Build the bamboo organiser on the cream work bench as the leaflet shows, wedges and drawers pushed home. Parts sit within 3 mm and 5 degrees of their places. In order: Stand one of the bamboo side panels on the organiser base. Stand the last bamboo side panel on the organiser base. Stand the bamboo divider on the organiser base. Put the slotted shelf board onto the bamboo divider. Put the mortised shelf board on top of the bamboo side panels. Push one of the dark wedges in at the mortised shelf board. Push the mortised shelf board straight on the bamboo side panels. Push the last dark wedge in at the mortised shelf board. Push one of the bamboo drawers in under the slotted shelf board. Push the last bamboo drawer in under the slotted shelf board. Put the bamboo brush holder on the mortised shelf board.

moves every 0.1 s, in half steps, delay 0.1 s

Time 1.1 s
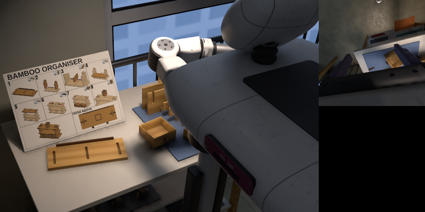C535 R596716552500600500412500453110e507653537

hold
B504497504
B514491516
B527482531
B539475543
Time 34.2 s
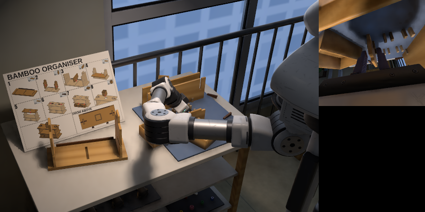C535 R539758600551581529450500586025e505689495

hold
hold
hold
hold
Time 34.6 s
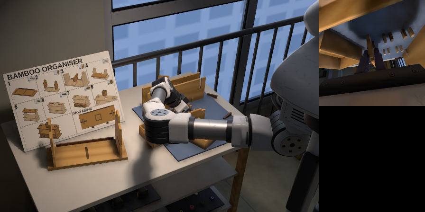C535 R539758600551581529450500586007e505689495

hold
hold
R500482500
R500464500498500501500e498484501
R499452498493500511500e498458505
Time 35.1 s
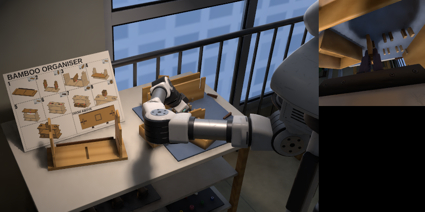C535 R539756600551581529450500587007e505687494

R497450497489500521500
R494450496483500528500
R494452496481500529500
R495452498482500530500
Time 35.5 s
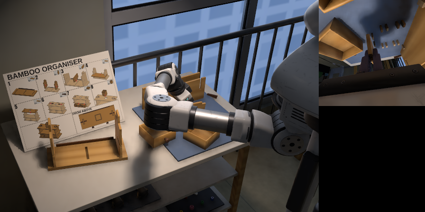C535 R538745599537591521450500586007e506670500

R495452498482500530500
R495452498480502531500
R497452497480500531500
R497452499482500532500
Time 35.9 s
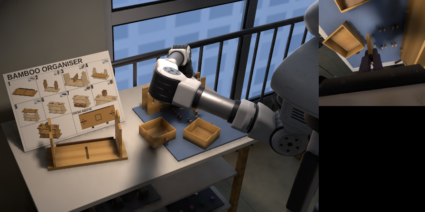C535 R537735599515599508450501587007e512653509

R500450500482500532500e533454543
R505452502480500531500e530476546
R508458505480500531500e530488551
R517476511482500530500e533496558
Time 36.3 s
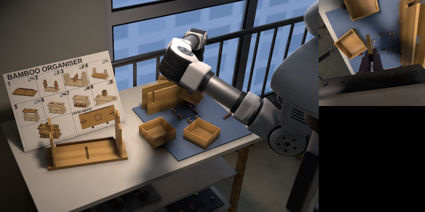C535 R537725599490599494450500586007e519646518

R522496513482500530500e540498566
R522516513482500530500e547502572
R519528512482500532500e548510571
R514536510482500532500
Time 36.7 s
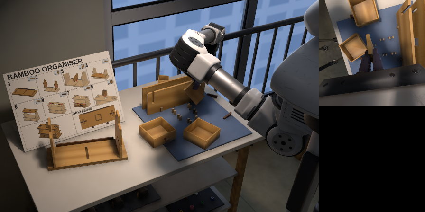C535 R541725601468593481450500586007e528647533

R511540507480500531500
R510542505480500531500
R508544503482502532500
R505544502482502532500e558532557
